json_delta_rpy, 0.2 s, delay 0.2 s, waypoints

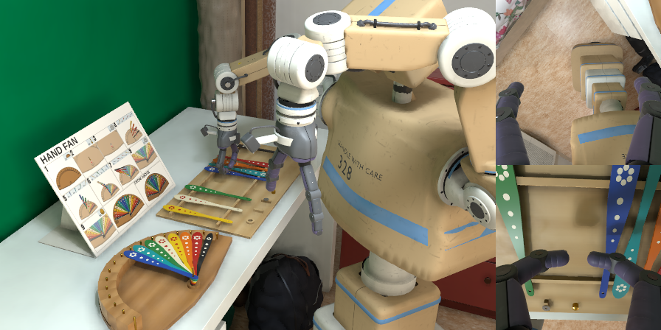R 115 -657 778, 0 1 -100, -77 -64 -1, 19, tips 0 -18 130, 0 17 130. L 373 167 1168, 0 0 -100, 0 -100 0, 126, tips 0 75 146, 0 -74 147. Base. Camera 815 900 1678, -39 -80 -46, -90 44 0

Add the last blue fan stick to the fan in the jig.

{"right": {"position": {"x": -22.9, "y": -23.4, "z": -5.8}, "rotation": {"roll": -0.4, "pitch": 0.2, "yaw": 0.4}, "thumb": {"thumb_x": 0.0, "thumb_y": 0.6, "thumb_z": 0.0}, "index": {"index_x": 0.0, "index_y": 0.1, "index_z": -0.1}}, "left": {"position": {"x": 0.4, "y": 0.5, "z": -0.2}, "rotation": {"roll": -0.1, "pitch": -0.1, "yaw": 0.0}}, "base": {"forward": 0.2, "left": 0.2, "turn_left": 0.0}}
